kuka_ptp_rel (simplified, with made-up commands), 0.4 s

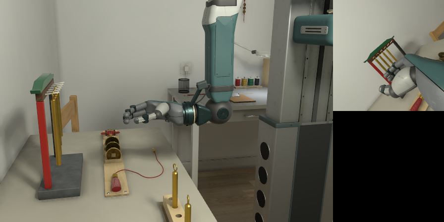R joints 91 84 98 -89 86, 81 -603 995, 58 -81 -8, -81 -59 3, 22, tips 15 28 125, 21 65 125, 4 65 125. Torso joints 868. Base. Camera 869 -696 1217, -94 21 -25, 22 98 0

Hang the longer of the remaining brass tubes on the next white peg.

PTP_REL {A1 -6.67, A2 1.99, A3 7.70, A4 -8.64, A5 0.14}
GRIP(21.8)
